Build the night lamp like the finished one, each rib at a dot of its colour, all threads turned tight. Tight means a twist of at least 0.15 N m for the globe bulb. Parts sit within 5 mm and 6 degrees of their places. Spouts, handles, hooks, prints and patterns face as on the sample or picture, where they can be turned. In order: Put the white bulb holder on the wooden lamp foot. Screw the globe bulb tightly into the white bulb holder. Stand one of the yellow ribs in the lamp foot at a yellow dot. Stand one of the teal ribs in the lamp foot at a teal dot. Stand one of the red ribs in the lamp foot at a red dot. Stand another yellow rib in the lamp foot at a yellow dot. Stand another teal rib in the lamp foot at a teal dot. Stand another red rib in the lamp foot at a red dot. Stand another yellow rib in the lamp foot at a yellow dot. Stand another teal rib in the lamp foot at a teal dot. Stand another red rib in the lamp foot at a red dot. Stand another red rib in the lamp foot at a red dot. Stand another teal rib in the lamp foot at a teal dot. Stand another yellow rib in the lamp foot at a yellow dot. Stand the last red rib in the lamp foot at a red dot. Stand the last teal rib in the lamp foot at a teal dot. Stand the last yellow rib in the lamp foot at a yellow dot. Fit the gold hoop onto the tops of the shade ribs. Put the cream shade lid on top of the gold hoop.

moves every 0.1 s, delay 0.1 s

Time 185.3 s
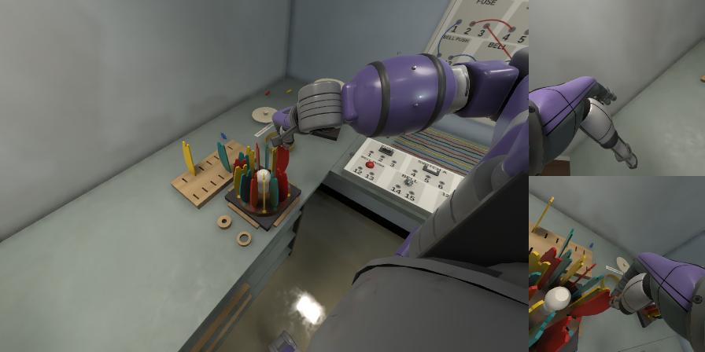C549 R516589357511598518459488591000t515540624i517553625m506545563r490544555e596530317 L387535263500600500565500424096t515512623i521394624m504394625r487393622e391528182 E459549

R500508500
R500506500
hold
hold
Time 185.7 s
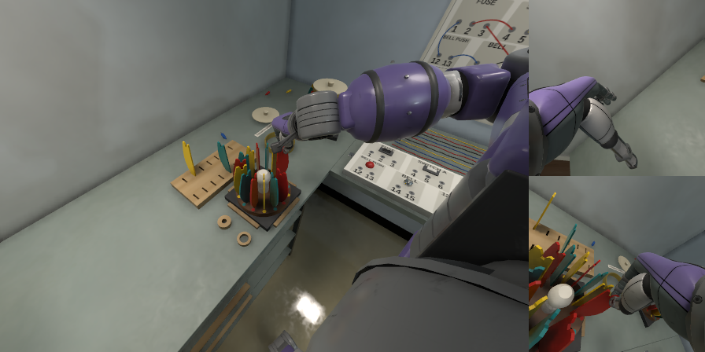C549 R516592357511598518459488591000t515540624i517553625m506545563r490544555e595530318 L387535263500600500565500424096t515512623i521394624m504394625r487393622e391528182 E459549

hold
R500502500t505523490i504478490
R500504500
R500507501
R500509501
R500511500
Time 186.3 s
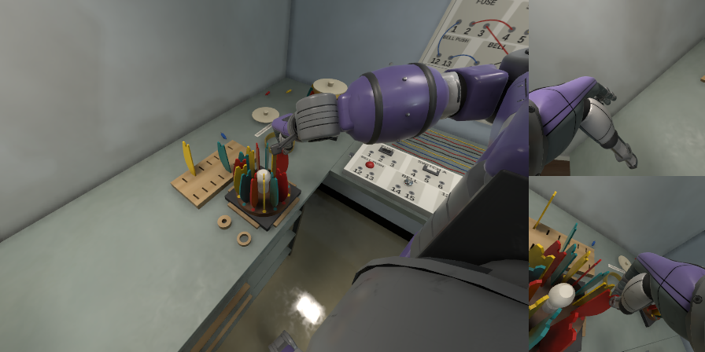C549 R516594357511598518459487591000t515540624i516553625m506545563r490544555e595531318 L387535263500600500565500424096t515512623i521394624m504394625r487393622e391528182 E459549

R501512500
R501510500
R500508500
hold
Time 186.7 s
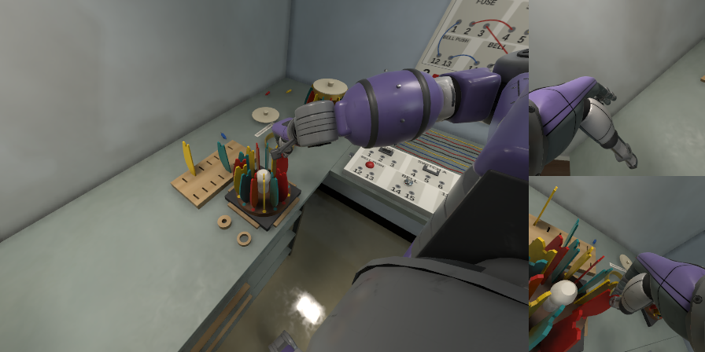C549 R516597357511598519460487591000t515540623i516553625m506545563r490544555e594531319 L387535263500600500565500424096t515512623i521394624m504394625r487393622e391528182 E459549

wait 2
R501504500t503512496i502488495
R501502499t501500500i500499500
R501501500t500499500i500501500
R500500500t500498500i500501500
